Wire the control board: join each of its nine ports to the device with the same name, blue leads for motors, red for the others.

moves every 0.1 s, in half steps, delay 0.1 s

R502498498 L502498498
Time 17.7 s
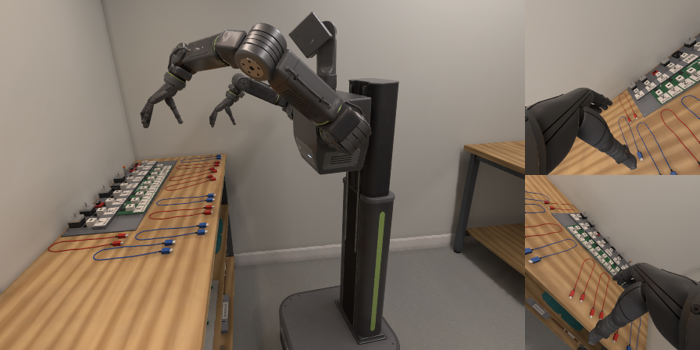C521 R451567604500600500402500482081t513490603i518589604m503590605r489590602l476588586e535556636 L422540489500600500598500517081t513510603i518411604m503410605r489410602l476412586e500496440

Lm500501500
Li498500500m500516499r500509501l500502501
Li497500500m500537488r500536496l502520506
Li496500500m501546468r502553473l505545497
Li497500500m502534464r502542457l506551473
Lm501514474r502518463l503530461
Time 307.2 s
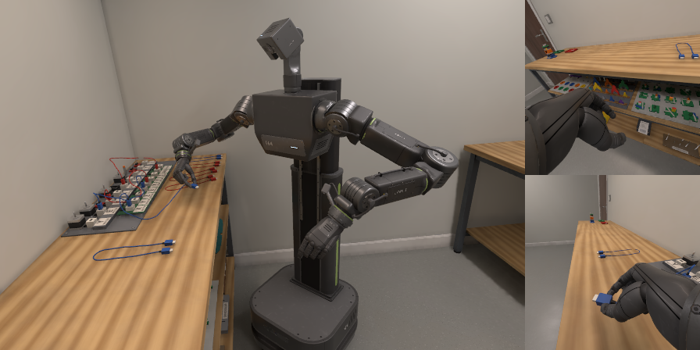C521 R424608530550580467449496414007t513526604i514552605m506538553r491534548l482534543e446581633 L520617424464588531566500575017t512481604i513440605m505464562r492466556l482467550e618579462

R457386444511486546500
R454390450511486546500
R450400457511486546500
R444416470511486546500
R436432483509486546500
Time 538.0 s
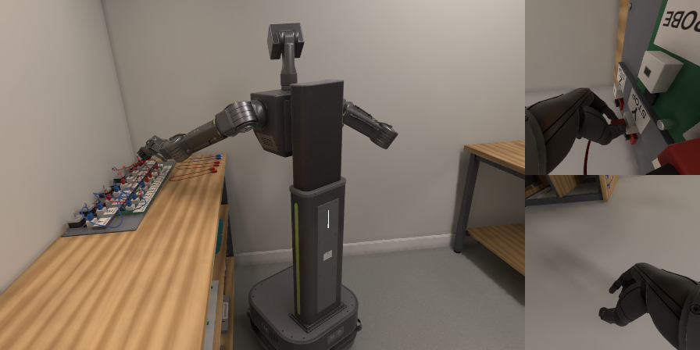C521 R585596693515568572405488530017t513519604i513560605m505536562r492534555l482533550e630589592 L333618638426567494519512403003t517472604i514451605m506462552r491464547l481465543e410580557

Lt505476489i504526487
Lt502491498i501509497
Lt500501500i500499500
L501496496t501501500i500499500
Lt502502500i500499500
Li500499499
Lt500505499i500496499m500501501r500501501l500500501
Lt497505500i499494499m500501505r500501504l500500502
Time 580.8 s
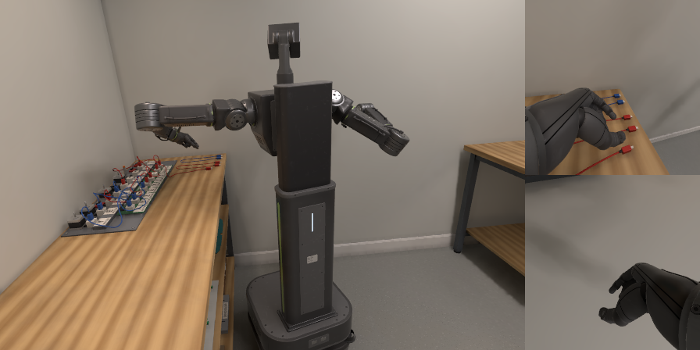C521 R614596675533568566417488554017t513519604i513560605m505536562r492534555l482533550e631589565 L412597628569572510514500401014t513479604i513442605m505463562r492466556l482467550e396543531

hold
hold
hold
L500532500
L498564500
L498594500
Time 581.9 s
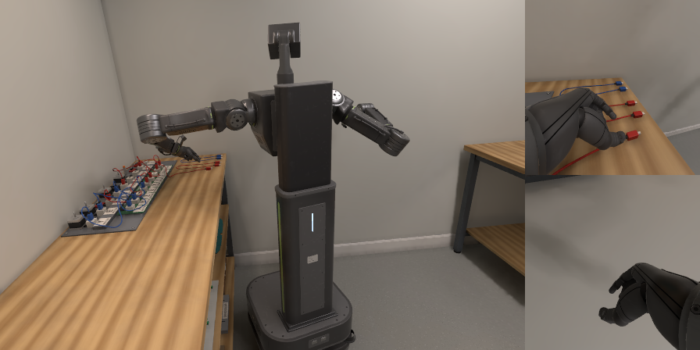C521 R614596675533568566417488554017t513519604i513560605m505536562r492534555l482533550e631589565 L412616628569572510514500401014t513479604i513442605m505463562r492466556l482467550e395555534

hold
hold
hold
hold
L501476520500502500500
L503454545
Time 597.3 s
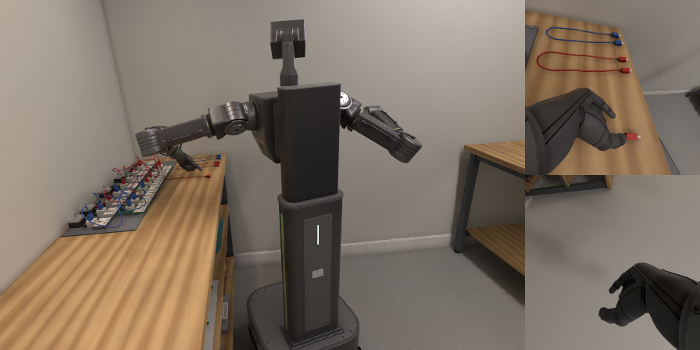C521 R616596653533568566417488554017t513519604i513560605m505536562r492534555l482533550e633589543 L416619606576560476510453412018t513482605i513439605m505464563r492467555l482467550e396564524

L503496484546524504500
L503498484546522504500
L502498486544520503500
L502500486540520505500
L502498488534516504500
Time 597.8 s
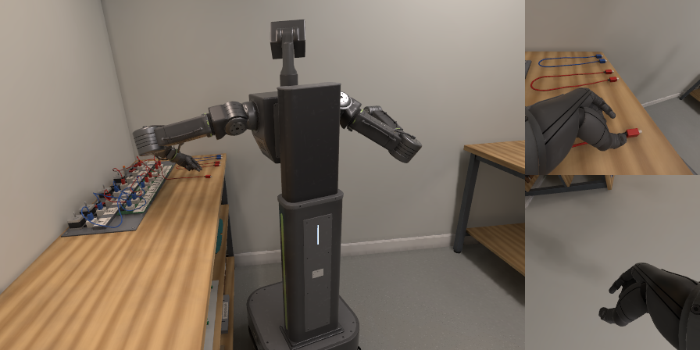C521 R616596653533568566417488554017t513519604i513560605m505536562r492534555l482533550e633589543 L417619603571569486494485401018t513482605i513439605m505464563r492467555l482467550e396561518

L501498492526514502500
L501498494516508501500
L501500496
L501500496504502501500
hold
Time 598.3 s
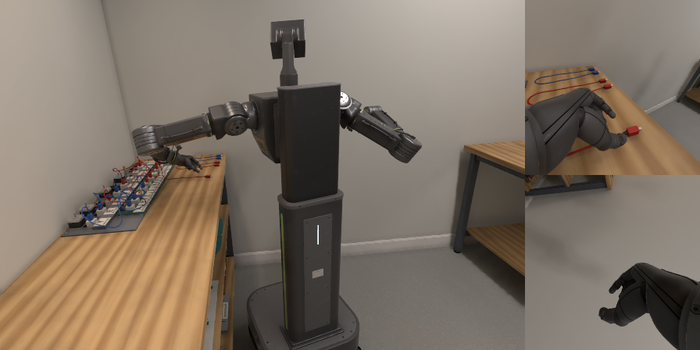C521 R616596652533568566417488554017t513519604i513560605m505536562r492534555l482533550e633589543 L417619602569572490487499401018t513482605i513439605m505464563r492467555l482467550e396561517

hold
hold
L519504505500502500500
L536510512
L550514518500504500500
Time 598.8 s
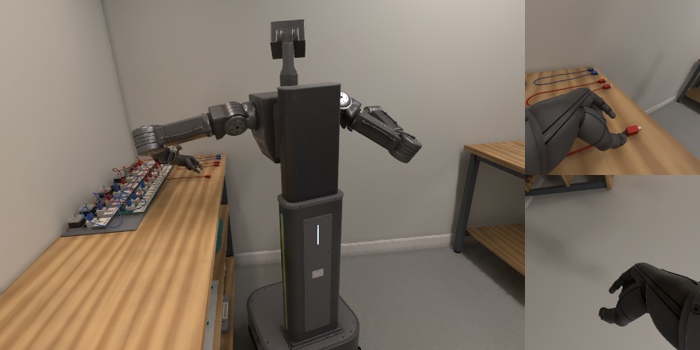C521 R616596652533568566417488554017t513519604i513560605m505536562r492534555l482533550e633589543 L418619602569572490486500401018t513482605i513439605m505464563r492467555l482467550e396561517

L552516519500504500500
L540518513
L527518509
L516514503
L506508501
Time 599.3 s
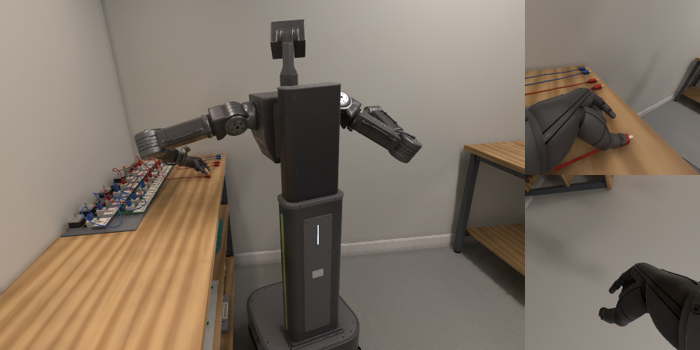C521 R616596653533568566417488554017t513519604i513560605m505536562r492534555l482533550e633589543 L426623605569572489484500401018t513482605i513439605m505464563r492467555l482467550e397565519

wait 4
L502500498
Lt499499499
hold
hold
L500502498
L501502496t499500500
L501502494
L499502492
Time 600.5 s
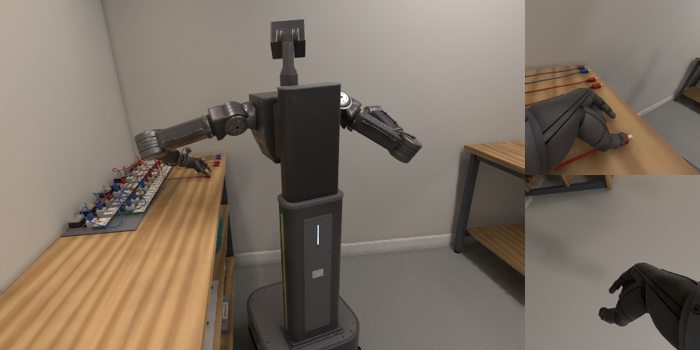C521 R616596652533568566417488554017t513519604i513560605m505536562r492534555l482533550e633589543 L426624605569572489484500401017t513481604i513439605m505464563r492467555l482467550e397566519

L500502490t498501501
L498500488
L498502486t497502501
L498502486
L498502486
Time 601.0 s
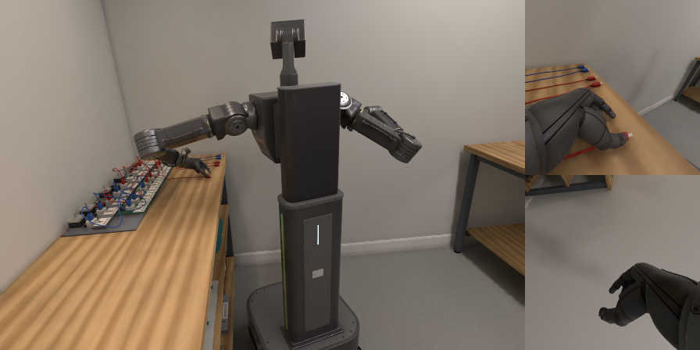C521 R616596652533568566417488554017t513519604i513560605m505536562r492534555l482533550e633589543 L426624603569572489484500401018t513483605i513439605m505464563r492467555l482467550e397565518

L500504486
L500506486
L498508486t501499499
L498508488
L498510488t501500500
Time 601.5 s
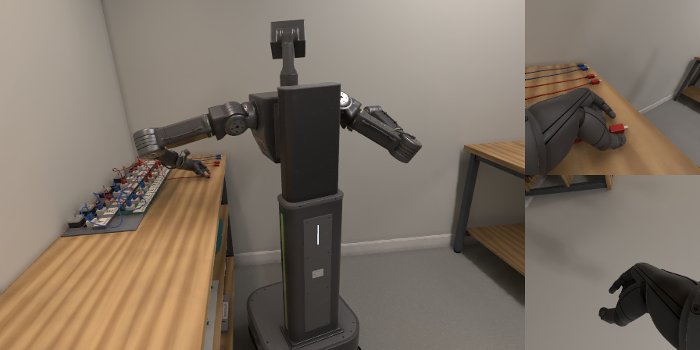C521 R616596652533568566417488554017t513519604i513560605m505536562r492534555l482533550e633589543 L426625601569572489484500401018t512482604i513439605m505464563r492467555l482467550e397563517

hold
L499506494
hold
hold
hold
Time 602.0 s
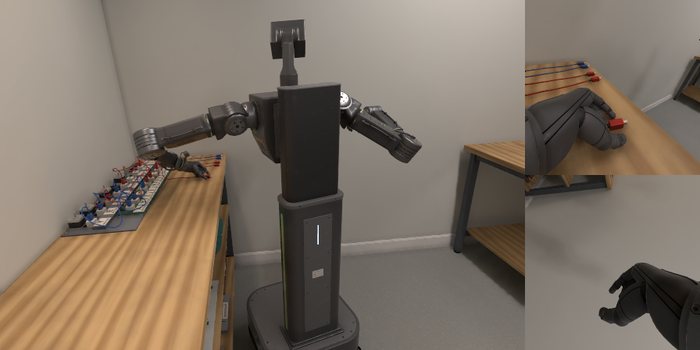C521 R616596652533568566417488554017t513519604i513560605m505536562r492534555l482533550e633589543 L425627599569572489484500401018t512482605i513439605m505464563r492467555l482467550e397563516

hold
L500492502
L497484508
L498478512
L500478514
L503482517
L505486519
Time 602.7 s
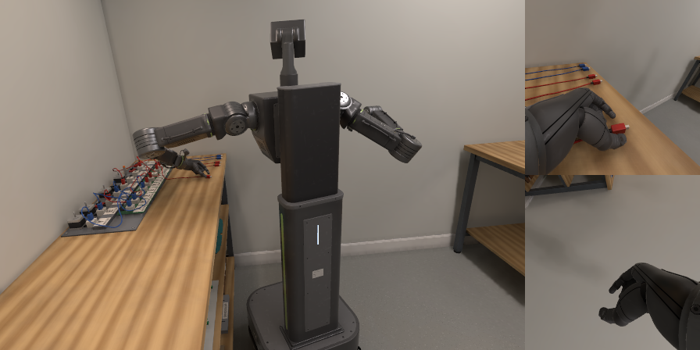C521 R616596652533568566417488554017t513519604i513560605m505536562r492534555l482533550e633589543 L425624601569572489484500401018t512482605i513439605m505464563r492467555l482467550e397563517

L505494519
L506500515502500500500
L504504511
L501506504
hold
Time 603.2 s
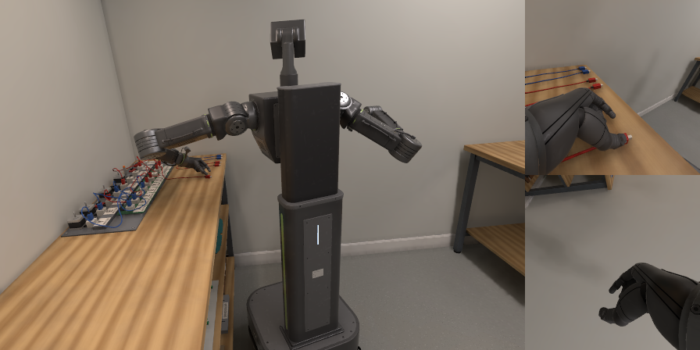C521 R616596653533568566417488554017t513519604i513560605m505536562r492534555l482533550e633589543 L426623604569572489484500401018t512482605i513439605m505464563r492467555l482467550e397565519

L500504498
hold
L501504496
L499502494
L499502492
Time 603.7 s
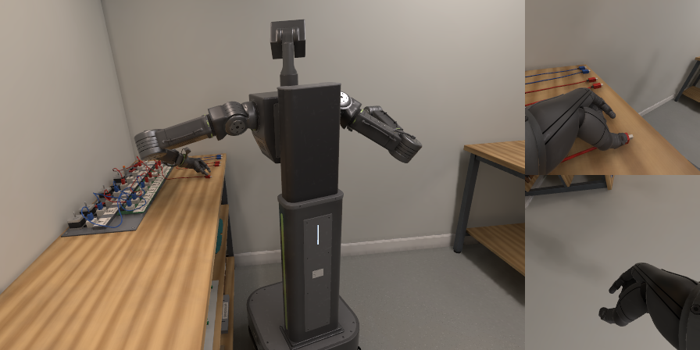C521 R616596652533568566417488554017t513519604i513560605m505536562r492534555l482533550e633589543 L426624604569572489484500401018t513482605i513439605m505464563r492467555l482467550e397565519

L498498489
L498500489
L498500489
L499500492
hold
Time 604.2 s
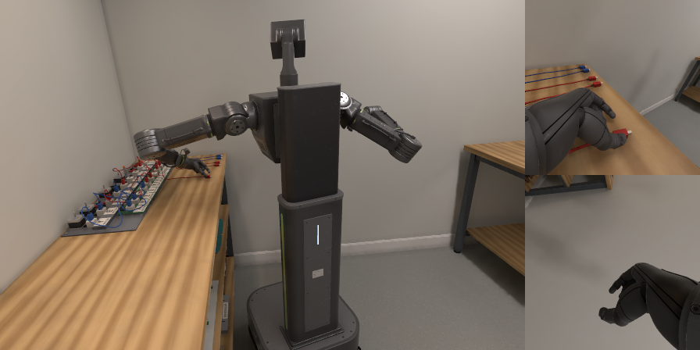C521 R616596652533568566417488554017t513519604i513560605m505536562r492534555l482533550e633589543 L425624603569572489484500401018t513482605i513439605m505464563r492467555l482467550e397564518

hold
hold
L502500490
L503502482498500500500
L504508478
L501512480
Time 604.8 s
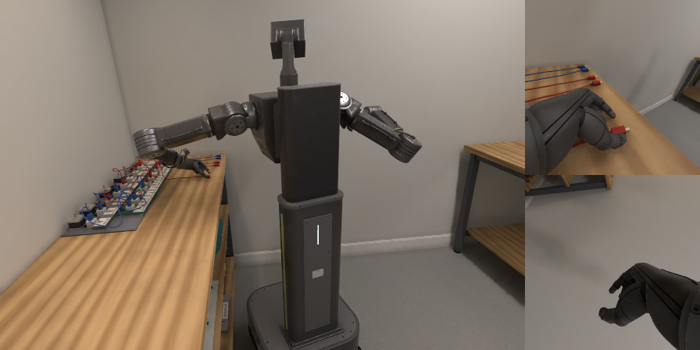C521 R616596653533568566417488554017t513519604i513560605m505536562r492534555l482533550e633589543 L425625601569572489484500401018t513482605i513439605m505464563r492467555l482467550e397563517

L501514484
L498510489
hold
L499502494
L499498494
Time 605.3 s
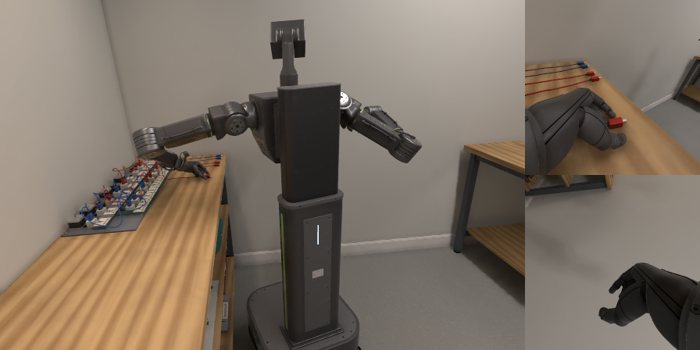C521 R616596652533568566417488554017t513519604i513560605m505536562r492534555l482533550e633589543 L425627599569572489484500401018t513482605i513439605m505464563r492467555l482467550e397563516

L499494494
L499492494
L499490494
L499490494
L499490492
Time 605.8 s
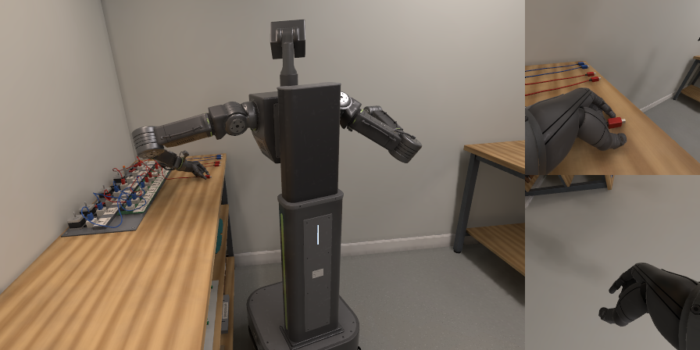C521 R616596652533568566417488554017t513519604i513560605m505536562r492534555l482533550e633589543 L425626598569572489484500401018t513482605i513439605m505464563r492467555l482467550e397561515

L499492492
L500492490
L498494489
L498494488
L498496486
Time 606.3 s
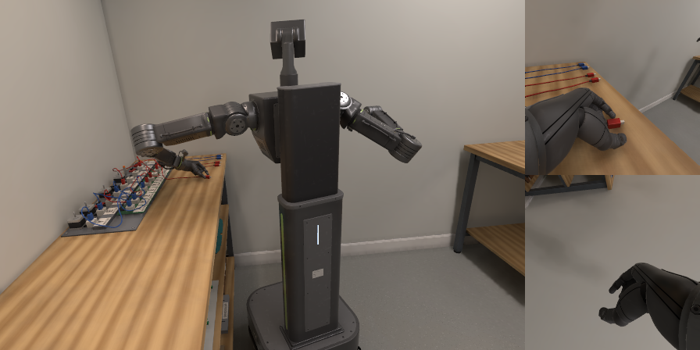C521 R616596652533568566417488554017t513519604i513560605m505536562r492534555l482533550e633589543 L425624596569572489484500401018t513482605i513439605m505464563r492467555l482467550e397559514

L498496486
hold
L499498494
hold
hold
hold
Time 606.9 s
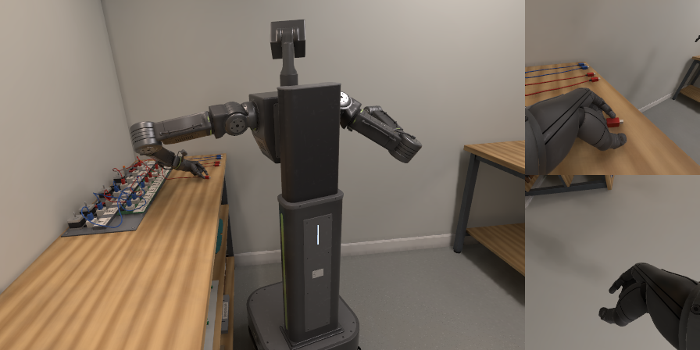C521 R616596652533568566417488554017t513519604i513560605m505536562r492534555l482533550e633589543 L424624594569572489484500401018t513482605i513439605m505464563r492467555l482467550e397557513

L495496507500508500500
L491492517500516500500
L497490528500522500500
L508492536500524500500e499540540
L516494539502522500500e500542547
L520498540502522502500
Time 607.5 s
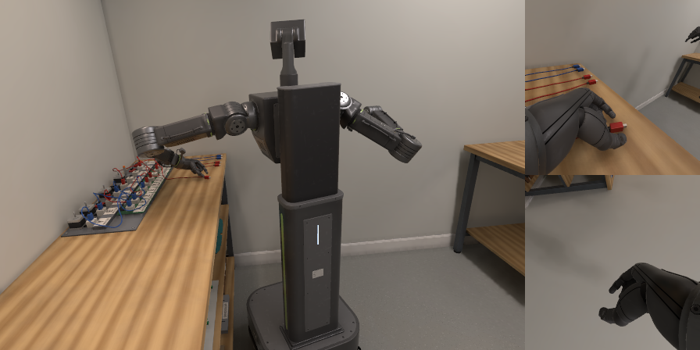C521 R616596652533568566417488554017t513519604i513560605m505536562r492534555l482533550e633589543 L424623597567572482475500403018t512482605i513439605m505464563r492467555l482467550e397562517

L515502531
L512504522
L506506511500504500500
L503506505
L502508500
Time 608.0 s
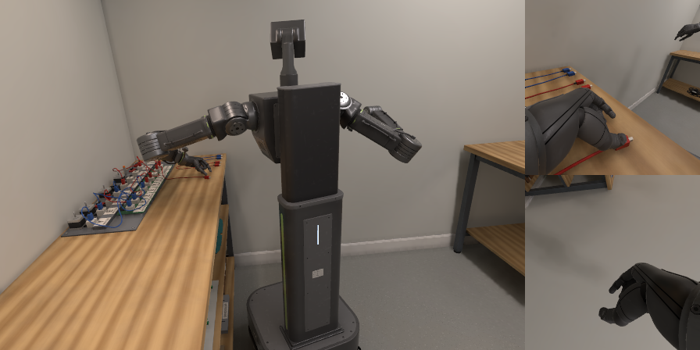C521 R616596653533568566417488554017t513519604i513560605m505536562r492534555l482533550e633589543 L426623603565572476465500406018t512482605i513439605m505464563r492467555l482467550e397568523

L500508498
hold
L501504494
L499504492
L497502491
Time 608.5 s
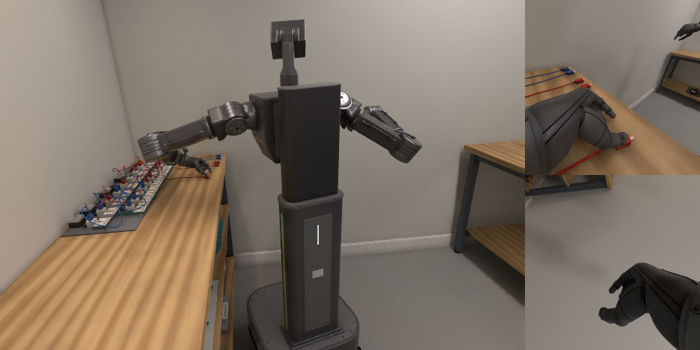C521 R616596652533568566417488554017t513519604i513560605m505536562r492534555l482533550e633589543 L426624603565572476465500406018t515482605i513439605m505464563r492467555l482467550e397569524

L497502491t496500499
L499502492
Lt495502500
Lt494503500
Lt494504501
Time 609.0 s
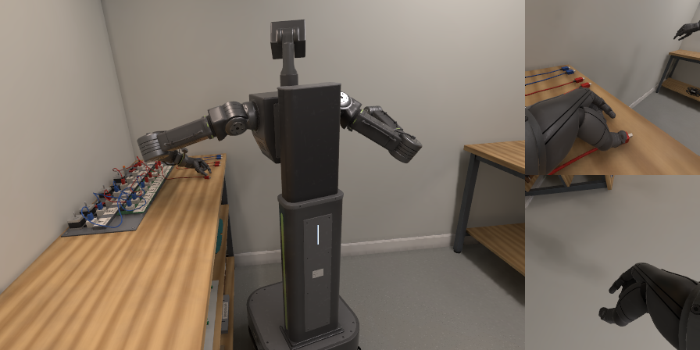C521 R616596652533568566417488554017t513519604i513560605m505536562r492534555l482533550e633589543 L426624602565572476465500406015t515480604i513439605m505464563r492467555l482467550e397569523

Lt494504501
L498502498t493504501
Lt493504500
Lt493503500
hold
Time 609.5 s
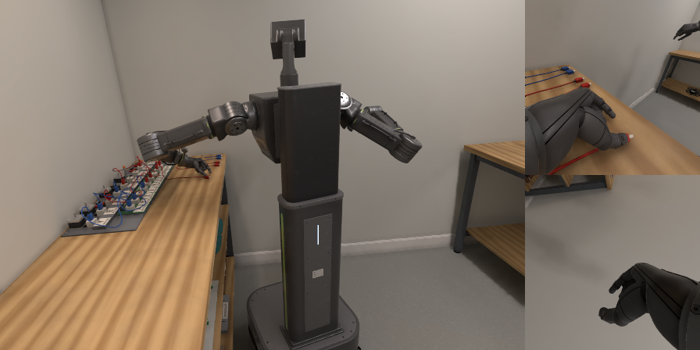C521 R616596652533568566417488554017t513519604i513560605m505536562r492534555l482533550e633589543 L426624602565572475465500406021t513485605i513439605m505464563r492467555l482467550e397569523

Lt494498499
Lt494497499
Lt495496499
Lt495495499
L500502498t495494499
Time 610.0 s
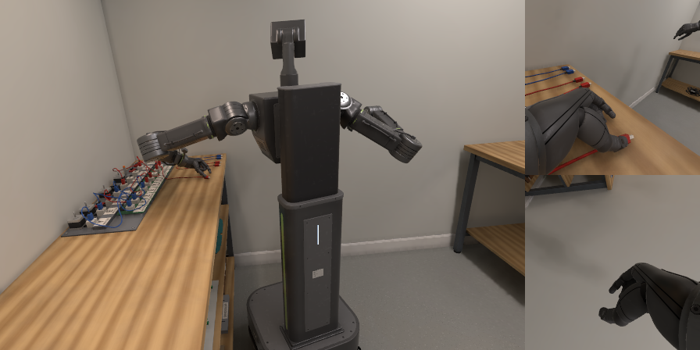C521 R616596652533568566417488554017t513519604i513560605m505536562r492534555l482533550e633589543 L426624602565572475465500406022t512486605i513439605m505464563r492467555l482467550e397569523

L499504496t495494499
L497504493502498498500t495493499
L497504493t495493499
L497504493t495493499
L497504493t495493499
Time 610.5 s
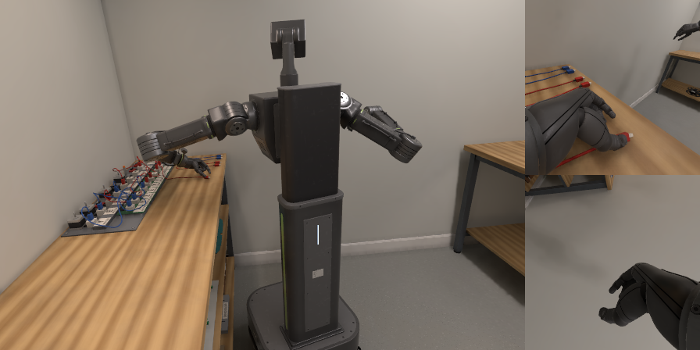C521 R616596652533568566417488554017t513519604i513560605m505536562r492534555l482533550e633589543 L426624601565572476465500406020t512484605i513439605m505464563r492467555l482467550e397568522

L497504493
L499504494
L499504496
hold
hold
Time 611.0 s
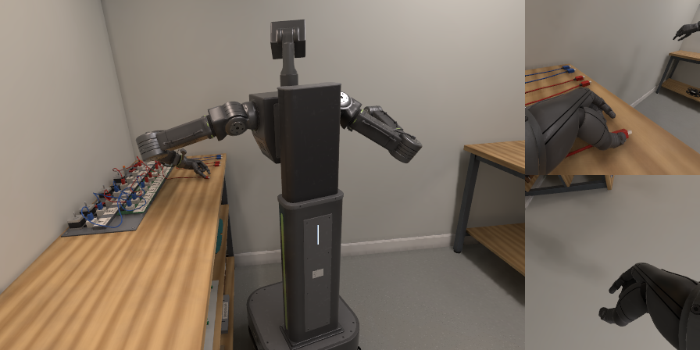C521 R616596652533568566417488554017t513519604i513560605m505536562r492534555l482533550e633589543 L425625600565572476466500406016t512480604i513439605m505464563r492467555l482467550e397567521

Lt496498499
hold
Lt496499499
hold
Lt495500499
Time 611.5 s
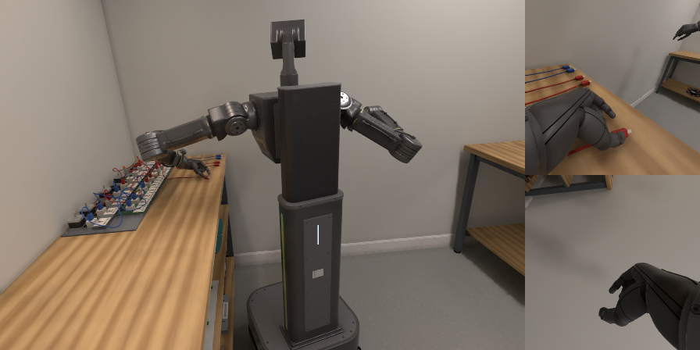C521 R616596652533568566417488554017t513519604i513560605m505536562r492534555l482533550e633589543 L425625600565572476466500406016t512480604i513439605m505464563r492467555l482467550e397567521

Lt496500500
hold
Lt496500500
hold
hold
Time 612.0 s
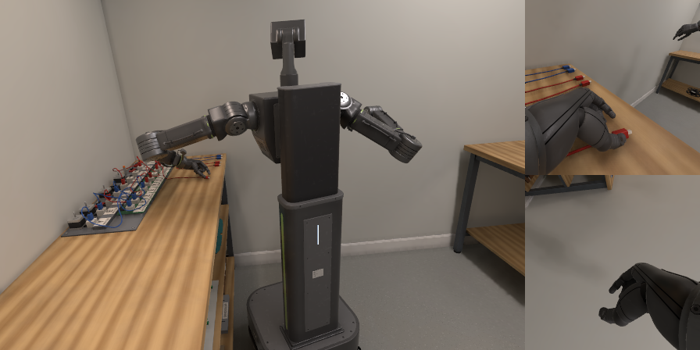C521 R616596652533568566417488554017t513519604i513560605m505536562r492534555l482533550e633589543 L425625600565572476466500406018t512482604i513439605m505464563r492467555l482467550e397567521

hold
Lt500499500
Lt502500500
Lt504501500
L500500498500500502500t503499500i500502500
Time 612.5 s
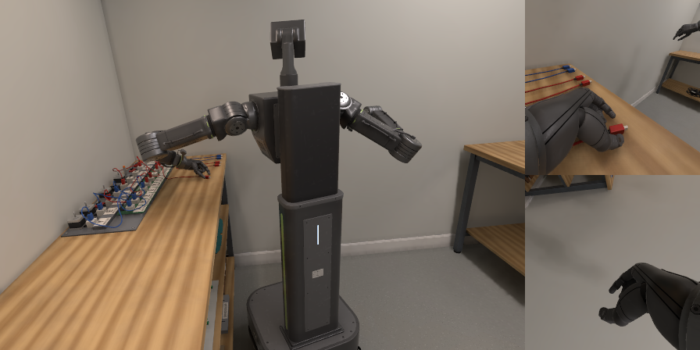C521 R616596653533568566417488554017t513519604i513560605m505536562r492534555l482533550e633589543 L425625600566572477466501406017t510481604i513439605m505464563r492467555l482467550e397568521

L502500500491506505500t502496500i500504500
L502502500480512509500i500504500
L500504500474514512500i500505500
L498506500471512513500t500497500i500505500
L498506498476508510500i500505500
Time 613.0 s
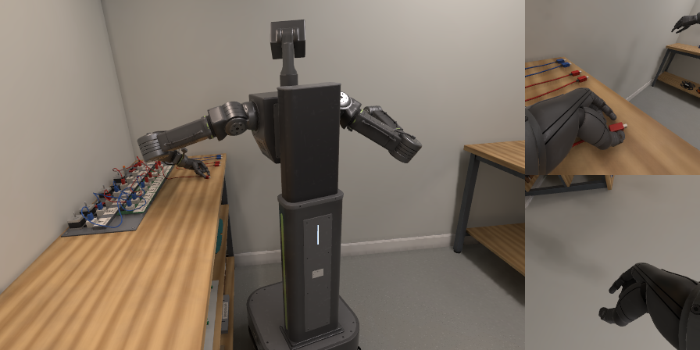C521 R616596653533568566417488554017t513519604i513560605m505536562r492534555l482533550e633589543 L425626599561572466461490409011t512478604i513444605m505464563r492467555l482467550e397569524

L497504495483504507500t500497500i500505500
L499502494489502504500t500497500i500505500
L499500494493500503500i501505500
L499500496t500497500i501505500
Lt501500500i500502499
